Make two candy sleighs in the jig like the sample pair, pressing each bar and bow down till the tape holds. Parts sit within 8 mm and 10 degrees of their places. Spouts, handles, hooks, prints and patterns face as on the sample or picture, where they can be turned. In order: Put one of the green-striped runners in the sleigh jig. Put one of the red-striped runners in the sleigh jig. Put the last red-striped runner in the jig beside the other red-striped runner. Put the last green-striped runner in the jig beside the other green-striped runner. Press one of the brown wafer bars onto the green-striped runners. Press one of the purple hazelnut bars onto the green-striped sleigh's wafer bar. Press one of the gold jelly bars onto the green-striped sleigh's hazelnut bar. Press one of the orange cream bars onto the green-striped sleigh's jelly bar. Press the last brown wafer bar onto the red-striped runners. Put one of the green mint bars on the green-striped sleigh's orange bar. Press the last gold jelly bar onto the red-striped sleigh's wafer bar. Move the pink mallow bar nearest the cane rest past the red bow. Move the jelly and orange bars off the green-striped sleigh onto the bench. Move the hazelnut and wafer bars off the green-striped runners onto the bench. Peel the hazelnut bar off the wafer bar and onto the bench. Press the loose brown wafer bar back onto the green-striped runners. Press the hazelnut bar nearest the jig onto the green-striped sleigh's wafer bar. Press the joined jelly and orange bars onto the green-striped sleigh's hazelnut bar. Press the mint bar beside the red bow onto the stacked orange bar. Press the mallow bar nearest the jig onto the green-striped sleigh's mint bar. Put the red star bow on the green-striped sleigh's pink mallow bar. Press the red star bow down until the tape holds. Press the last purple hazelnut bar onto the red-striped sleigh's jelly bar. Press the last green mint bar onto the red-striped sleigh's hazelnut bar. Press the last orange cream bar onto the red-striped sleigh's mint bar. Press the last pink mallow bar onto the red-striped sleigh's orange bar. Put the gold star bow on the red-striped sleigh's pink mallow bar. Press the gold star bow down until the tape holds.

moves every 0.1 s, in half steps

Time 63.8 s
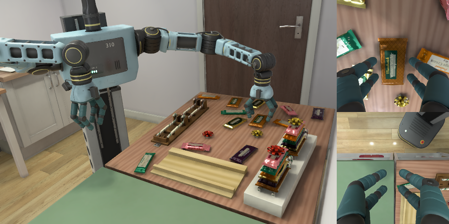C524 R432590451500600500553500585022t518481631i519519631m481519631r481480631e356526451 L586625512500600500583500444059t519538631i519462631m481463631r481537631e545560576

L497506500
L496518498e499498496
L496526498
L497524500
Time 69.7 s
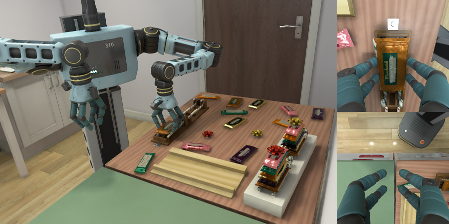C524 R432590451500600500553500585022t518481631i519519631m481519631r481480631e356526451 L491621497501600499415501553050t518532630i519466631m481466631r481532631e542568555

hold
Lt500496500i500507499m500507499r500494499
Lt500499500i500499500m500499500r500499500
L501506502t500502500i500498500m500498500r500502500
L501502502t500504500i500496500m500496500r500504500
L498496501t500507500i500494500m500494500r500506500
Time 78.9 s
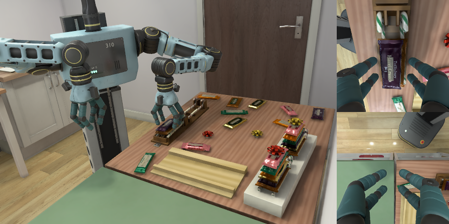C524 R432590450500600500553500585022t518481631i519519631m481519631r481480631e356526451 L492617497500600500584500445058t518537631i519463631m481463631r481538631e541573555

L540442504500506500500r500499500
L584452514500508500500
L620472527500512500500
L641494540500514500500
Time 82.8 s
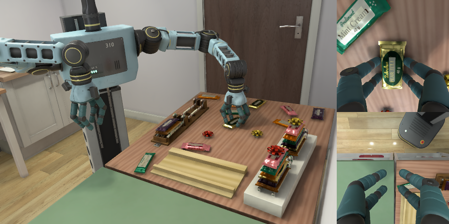C524 R432590451500600500553500585022t518481631i519519631m481519631r481480631e356526451 L560629511500600500567500425040t518527631i519470631m481470631r481527631e543560585

L497490500499502498500t500492498i500514497m500514497
L489468498499506498500
L474446494499518498500i500514497
L443440489500546500500
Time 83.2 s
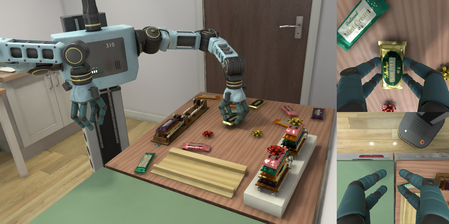C524 R433590451500600500553500585022t518481631i519519631m481519631r481480631e356526451 L558624511501600500562499422040t518527630i519471631m481471631r481527631e543559585

L415446484500578500500
L403454481500600500500
L400462480501610502500e504500482
L406466481501614502500
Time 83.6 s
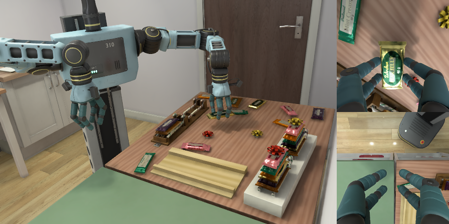C524 R432590451500600500553500585022t518481631i519519631m481519631r481480631e356526451 L542616508501600500511500401040t518527630i519471631m481471631r481527631e543558585

L408470482501614502500
L412472484500616500500
L414472483500614500500
L416472482500614500500
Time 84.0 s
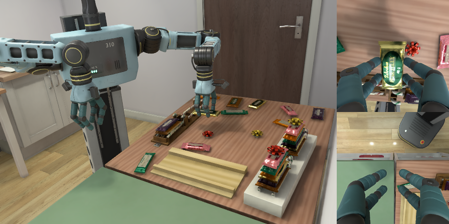C524 R432590451500600500553500585022t518481631i519519631m481519631r481480631e356526451 L528612505501600500447500415040t518527630i519471631m481471631r481527631e544559580

L417474483501614502500
L417474483501614502500
L415476484500614500500e502512444
L411478482500614500500
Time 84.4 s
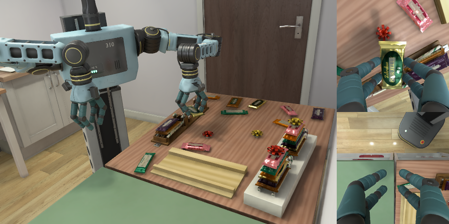C524 R432590450500600500553500585022t518481631i519519631m481519631r481480631e356526451 L514608502501600500406501465040t518527630i519471631m481471631r481527631e545562572

L407480483500614500500
L402488479501614502500
L399498479501610502500
L414516483500594500500
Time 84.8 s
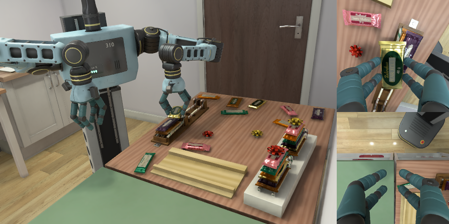C524 R432590450500600500553500585022t518481631i519519631m481519631r481480631e356526451 L498606498501600500404500530040t518527630i519471631m481471631r481527631e544565559

L433526489500572500500
L459524495500544500500
hold
hold
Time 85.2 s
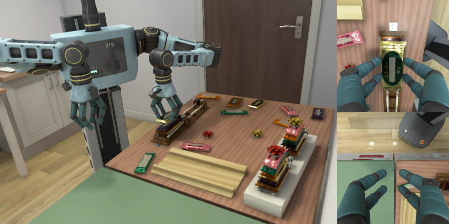C524 R432590450500600500553500585022t518481631i519519631m481519631r481480631e356526451 L491610497501600500415501553040t518527630i519471631m481471631r481527631e541568552

hold
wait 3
L501498504
hold
hold
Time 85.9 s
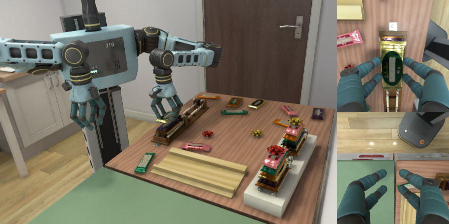C524 R432590450500600500553500585022t518481631i519519631m481519631r481480631e356526451 L491610497501600500415501553040t518527630i519471631m481471631r481527631e542568553

hold
hold
L500514503498502501500
L500526503
L500530503
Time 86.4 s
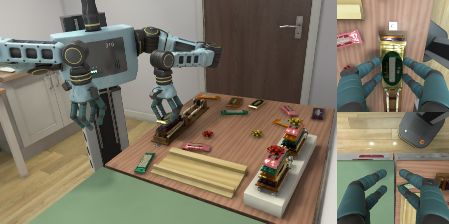C524 R432590450500600500553500585022t518481631i519519631m481519631r481480631e356526451 L491612497500600500415500553040t518527630i519471631m481471631r481527631e542569554

L498524501
L498518501
L498514501
hold
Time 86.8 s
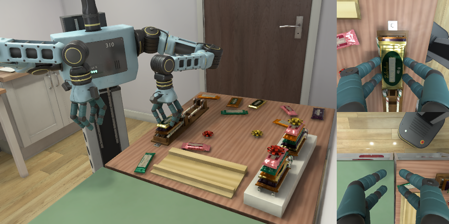C524 R432590450500600500553500585022t518481631i519519631m481519631r481480631e356526451 L491615497500600500416500554040t518527630i519471631m481471631r481527631e541570555

hold
hold
Lt500495499i500511498m500511498r500490498
Lt500498500i500504500m500504500r500497500
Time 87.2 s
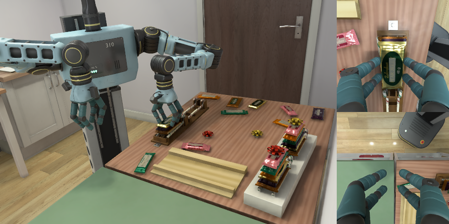C524 R432590451500600500553500585022t518481631i519519631m481519631r481480631e356526451 L491615498500600499416501554040t518527630i519471631m481471631r481527631e541570555

L498502501t500501500i500499500m500499500r500501500
L498500501t500503500i500497500m500496500r500503500
L498494501t500505500i500495500m500495500r500505500
L498486501t500506500i500495500m500494500r500506500
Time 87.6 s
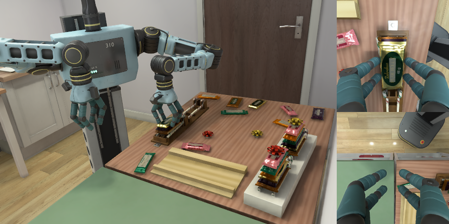C524 R432590450500600500553500585022t518481631i519519631m481519631r481480631e356526451 L491616497500600499416500554046t518530631i519468631m481468631r481530631e541570555

L498472501i500497500m500497500
L500462503i500499500m500499500r500503500
L500456503
L498458501
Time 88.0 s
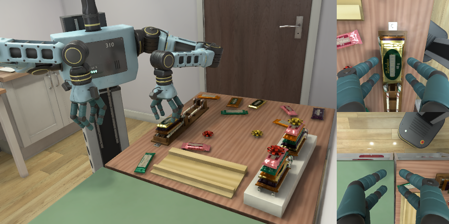C524 R432590450500600500553500585022t518481631i519519631m481519631r481480631e356526451 L491610498500600499416500554053t518534631i519465631m481465631r481534631e542568554

L498470501
hold
hold
hold
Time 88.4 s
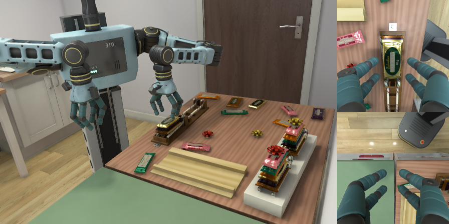C524 R432590450500600500553500585022t518481631i519519631m481519631r481480631e356526451 L491607497500600499416500554053t518534631i519465631m481465631r481534631e542567553

hold
B498503502
B494513506
B487527512
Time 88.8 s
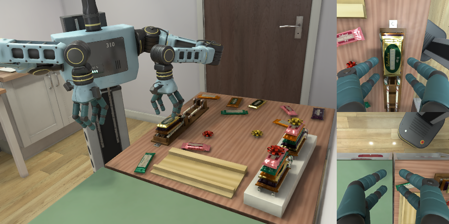C524 R435590452501600500552499586022t518481631i519519631m481519631r481480631e358526452 L493607500501600500415501553053t518534631i519465631m481465631r481534631e543567556

B481540518
B476548523
B473553526
B473553525
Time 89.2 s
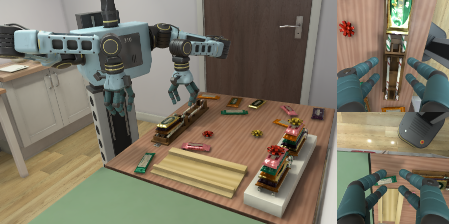C524 R456590474500600500546500589022t518481631i519519631m481519631r481480631e377526466 L511607526500600499412500547053t518534631i519465631m481465631r481534631e555567581

B476548523
B480539519
B486528514
B493515507
